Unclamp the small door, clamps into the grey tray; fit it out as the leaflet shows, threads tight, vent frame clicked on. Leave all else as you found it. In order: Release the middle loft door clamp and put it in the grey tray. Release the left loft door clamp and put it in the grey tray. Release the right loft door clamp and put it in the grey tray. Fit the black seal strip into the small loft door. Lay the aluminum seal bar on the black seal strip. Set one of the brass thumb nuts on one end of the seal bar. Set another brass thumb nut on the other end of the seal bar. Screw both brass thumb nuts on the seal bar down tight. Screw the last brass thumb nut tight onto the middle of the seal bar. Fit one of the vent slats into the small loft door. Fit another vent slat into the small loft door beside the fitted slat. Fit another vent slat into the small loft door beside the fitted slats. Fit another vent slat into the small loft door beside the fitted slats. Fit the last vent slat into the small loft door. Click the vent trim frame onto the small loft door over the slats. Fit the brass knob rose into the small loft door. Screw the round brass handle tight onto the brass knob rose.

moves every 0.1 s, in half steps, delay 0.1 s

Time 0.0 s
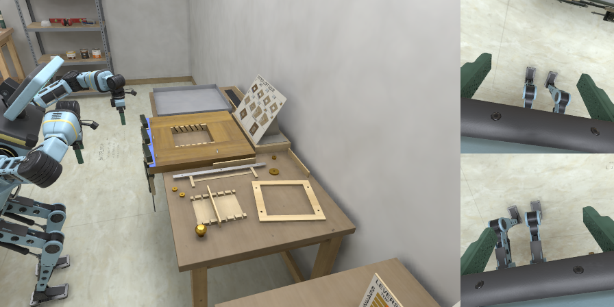C533 R341685520500600499538499407110e347648446 L351694625500600501538501407110e282650657

hold
R500494500e509512505 L500494500e503512503
R500480500e521528515 L500480500e510524503
R500466500e525530525 L498464501e513522501
R500454500e522522530 L498452501e516516496
R500450500499500498500e518508529 L500450500e513504490
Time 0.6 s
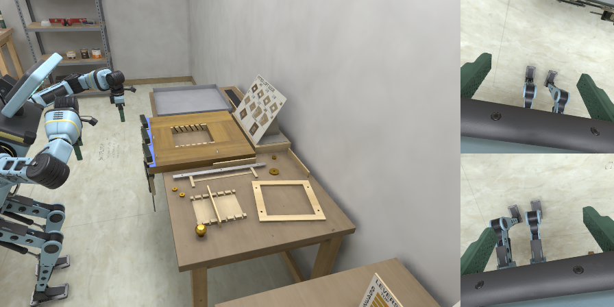C533 R341679520500600499538499407110e350652449 L351688625500600500538500407110e283653657

R499452498e508488520 L500454500502500499500e513494489
R500458500500500500500e500472506 L500460500e509492490
R500460500e496462500 L500462500e510492487
R500464500e495460498 L500464500e506484489
R501474502e494466496 L500476500499500503500e499478492
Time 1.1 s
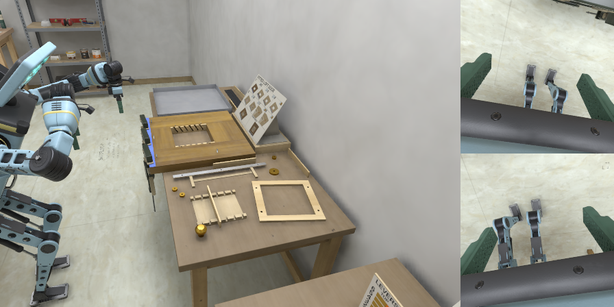C533 R341666520501600500538499407110e352648453 L351675625500600501538501407110e287652654

hold
R502500499 L503502501
hold
R500498500500500500500 L500496500
hold
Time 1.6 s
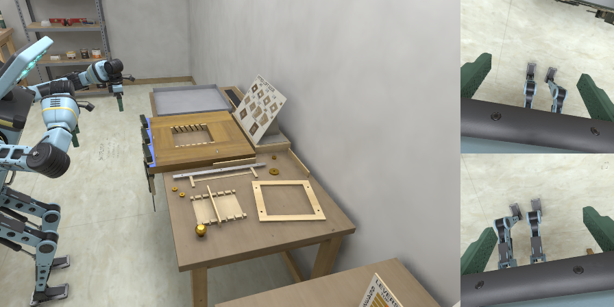C533 R341664520501600499538499407110e351644453 L352674625499600501538501407110e287650653

hold
R498500501501500502500
R497500503501500504500
R491500506504500505500
R485502510506500509500e498498494
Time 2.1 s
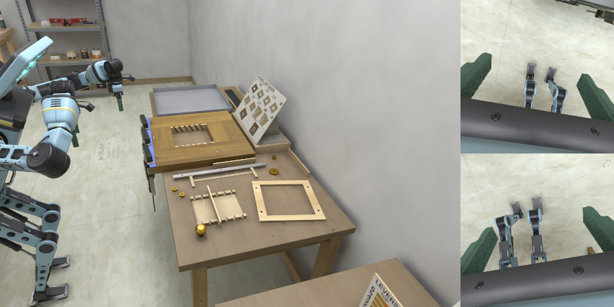C533 R340664521499600500538501407110e352644453 L351673625499600501538501407110e287650653

R479504512507502512500e498498494
R475502514508502516500e499502496
R471502518512502519500e499504496
R466502522513502523500e497504493
R460498524514504525500e497502493
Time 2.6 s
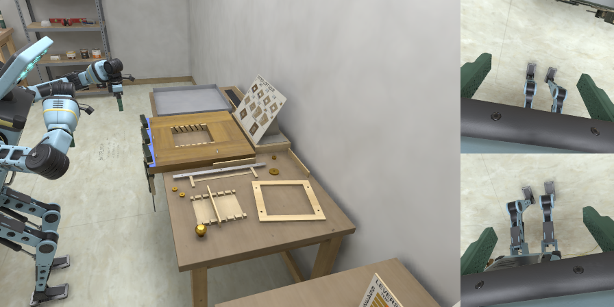C533 R333665525485598509535514407110e351645452 L351673625499600501538501407110e287650653

R455494526515506528500e499510492
R451488528517508532500e497508493
R449484529516510537500e494506490
R448478531518512540500e497508488
R447468536518514545500e497508488
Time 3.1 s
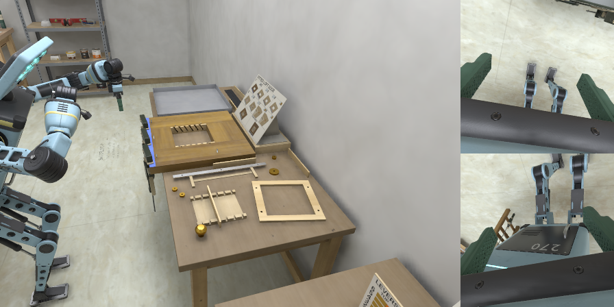C533 R320662533458587525521536409110e350646449 L351673625499600501538501407110e287650653

R449460535516516547500e496506491
R454452535517518549500e496508489
R461444537517522554500e495512487
R470436540514524557500e496514484
R481428540513526560500e495508487
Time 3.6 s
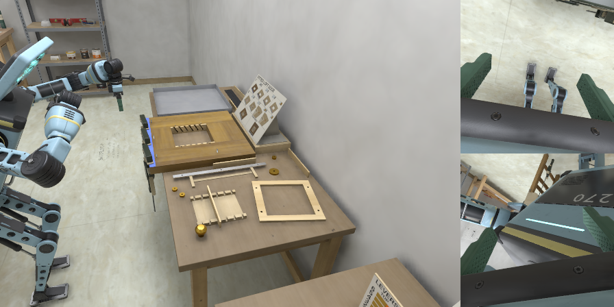C533 R308650543431555547484551416110e349648446 L351673625499600501538501407110e287650653

R496424540511530562500e493510481
R511422539508532565500e493512481
R528424538507534568500e492514480
R548430539504538569500e492512484
R564438537500538571500e492510484
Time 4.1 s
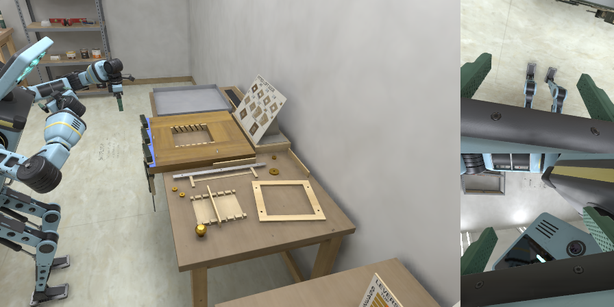C533 R310629554430506571434531432110e348651442 L351673625499600501538501407110e287650653

R580450533497540574500e491512482
R595464529495542575500e490512480
R606480525492542574500e492512484
R615494519490542573500e492508484
R619512513486542574500
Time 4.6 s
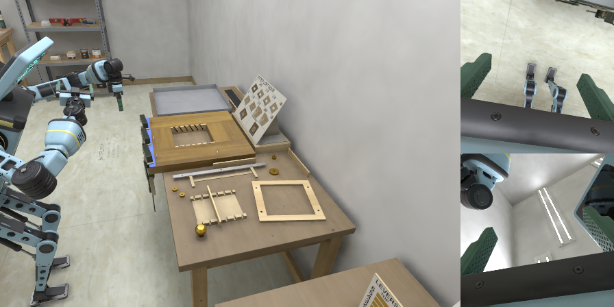C533 R335619562471475592411472464110e345653438 L351673625499600501538501407110e287650653

R618526505485542572500
R616540495485544570500
R609556487482544569500e493502488
R599570478479542568500e493502488
R589582469479540568500e493498492
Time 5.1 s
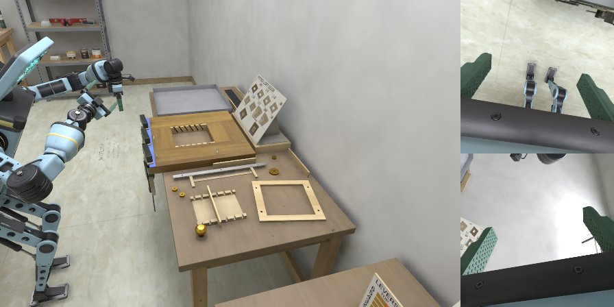C533 R366630561524488596444417504110e343654434 L351673625499600501538501407110e287650653

R575592462479540566500e493500488
R560600455475538563500
R544604448475538561500
R529600442473536558500
R513602439473534556500
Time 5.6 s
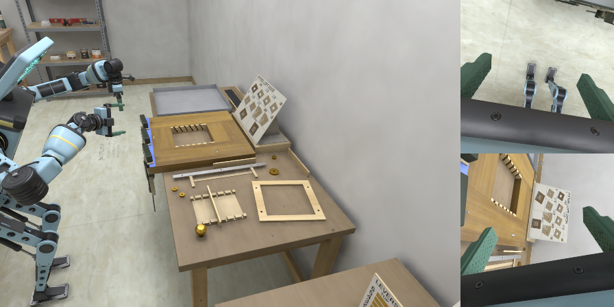C533 R383656549552532579508406533110e342654431 L351673625499600501538501407110e287650653

R499596436474532553500
R487590434472530550500
R477582432471528548500
R471572432471526546500
R466562434471524541500
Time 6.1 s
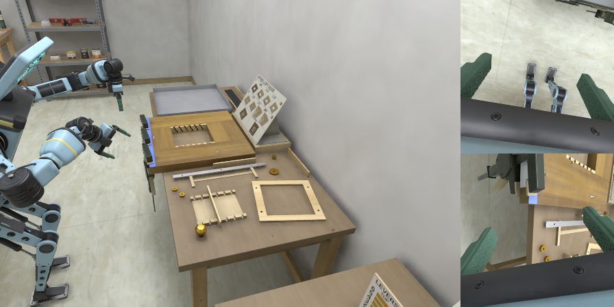C533 R380681531545573551560433544110e340654429 L351673625499600501538501407110e287650653

R460554436472520539500
R457546440473518534500
R458536441474516532500
R460528447477514528500
R462522453478512526500
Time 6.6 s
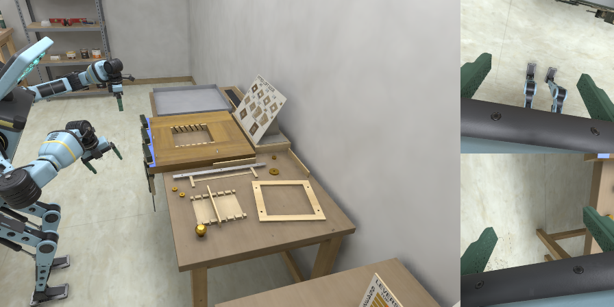C533 R369694514523595523585469543110e338654427 L351673625499600501538501407110e287650653

R464516456479510523500
R468512461482508520500
R473508465485506517500
R478506472486506514500
R480504478489504511500
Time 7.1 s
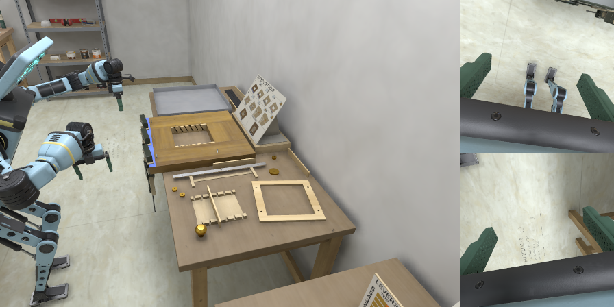C533 R360697503506600506592493539110e337654426 L351673625499600501538501407110e287650653

R485502484492502507500
R491502488496502506500
R496500495497502503500
hold
hold
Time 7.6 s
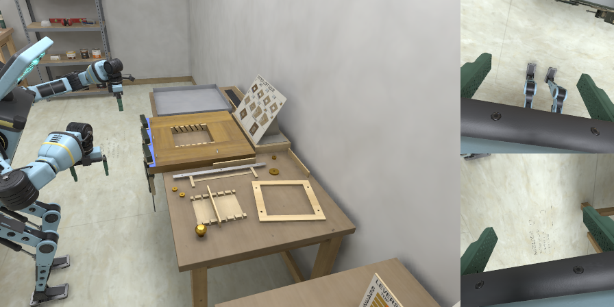C533 R357698500500600500593500537110e337654426 L351673625499600501538501407110e287650653

R500500500
hold
L501508497502500495500
L505526496506500487500e485508517
L509552494510500477500e474522527
L513584490517498461500e466548535
L518606486523498448500e459566538
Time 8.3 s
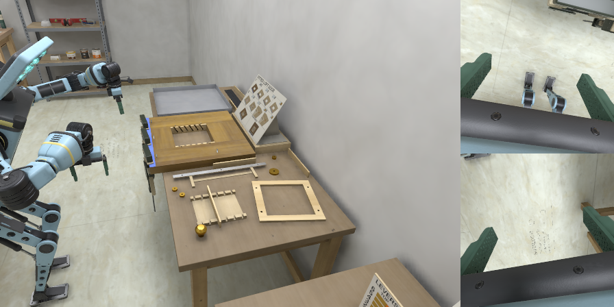C533 R357698500500600500593500537110e337654426 L353679624509599505538501407110e284652656

L519612484525498443500e459572531
L518608485523500444500e463572521
L517602483522500446500
L515598483523500448500
L513594484523500450500
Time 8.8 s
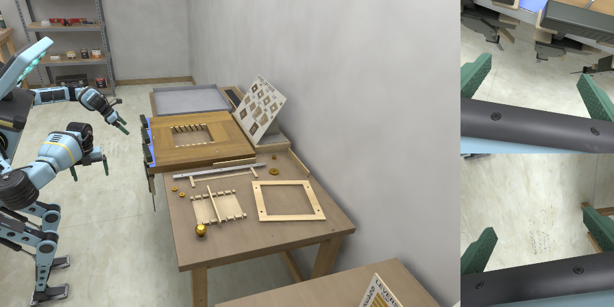C533 R357698500500600500593500537110e337654426 L357708620555580525539501408110e274672663

L512590487522500451500e486578480
L511588485522500451500e489578472
L511588485522498451500e492584462
L509590484522498451500e494586451
L509592484523498448500e497586437
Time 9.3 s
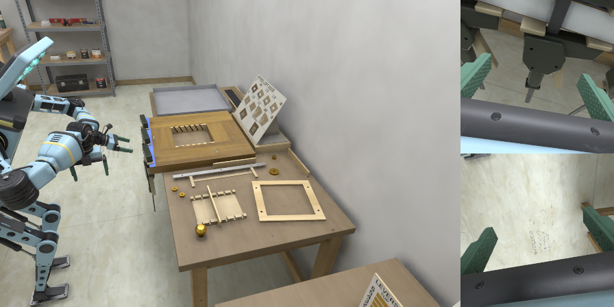C533 R357698500500600500593500537110e337654426 L360733615584541537540500408110e270694657

L507586484522500451500e500578429
L504566488518500463500e504558438
L502540493512500476500
hold
R500500500 L501504502
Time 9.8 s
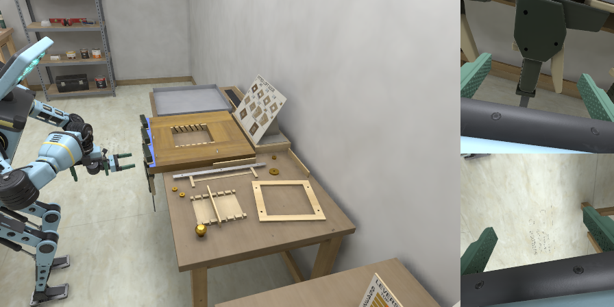C533 R357698500500600500593500537110e337654426 L361752610592501540540500408110e270711641

hold
hold
L515500505
L532502511
L545502517
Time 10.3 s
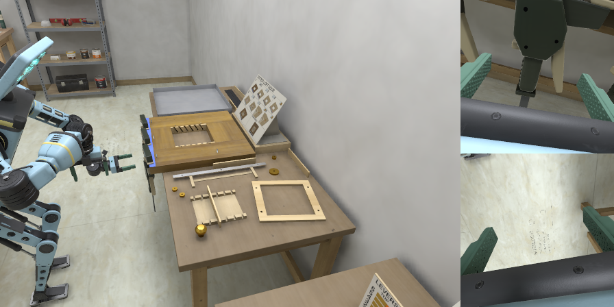C533 R357698500500600500593500537110e337654426 L363753611592500540540500408110e271711640

L550502519
L548500518e524490484
L539500517e521490488
L536500514e517492489
L534500515e516494487
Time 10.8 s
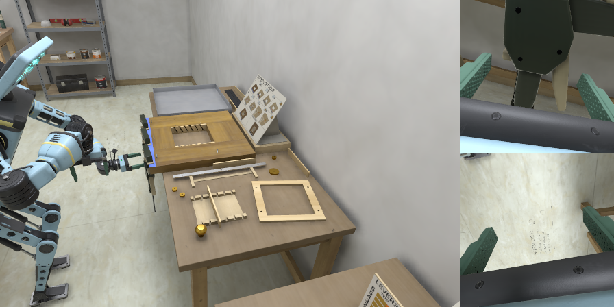C533 R357698500500600500593500537110e337654426 L375753616592500540540500408110e276710636

L531500514
L526500511
L516500507
hold
hold
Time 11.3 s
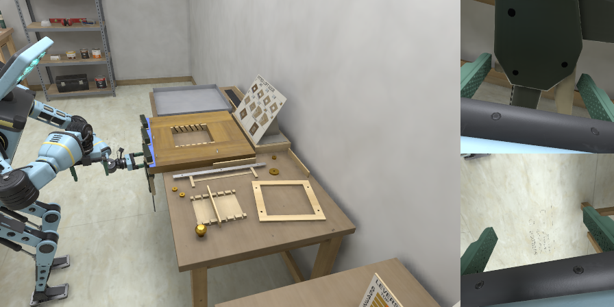C533 R357698500500600500593500537110e337654426 L383753619592500540540500408110e280709633

L498500501500502500460
L500500500500500500460
L500500500500500500460
L500500500502500499490
L499498498500500500490
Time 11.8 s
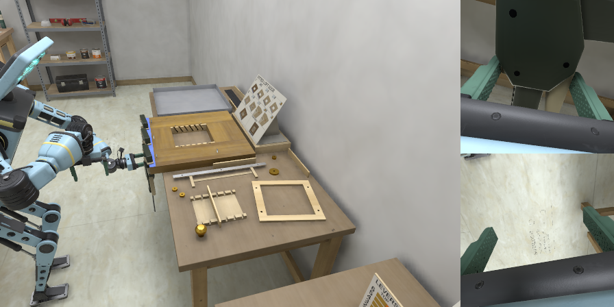C533 R357698500500600500593500537110e337654426 L382754619592500540540500408082e280709633

L499498498500500500490
L500498500500500500490
L500498500499500498490
L502498499499500498490
hold
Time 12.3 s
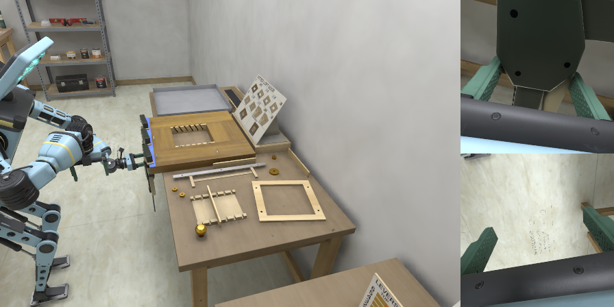C533 R357698500500600500593500537110e337654426 L382753619592500540540501408082e280709633

L499498498
hold
hold
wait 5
L499496498
hold
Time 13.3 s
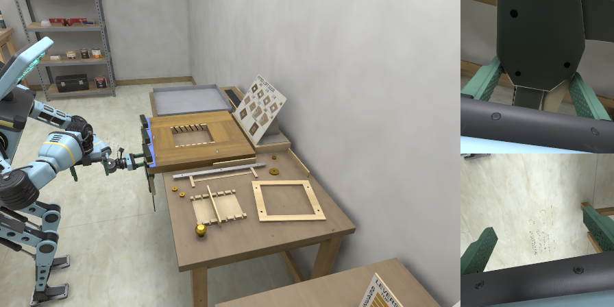C533 R357698500500600500593500537110e337654426 L382753619592500540540501408082e280709633

hold
L500502500
L497508497
L484508491
L469504486
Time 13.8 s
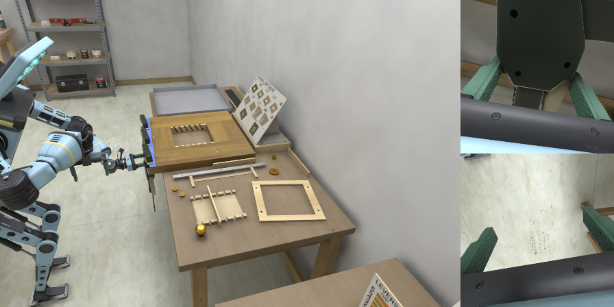C533 R357698500500600500593500537110e337654426 L382754618592500540540501408082e280709632

L457500484
L451500480e482504520
L439500477503500501500e479502523
L428494475503500501500e470504529
L418480489505502507500e460494550
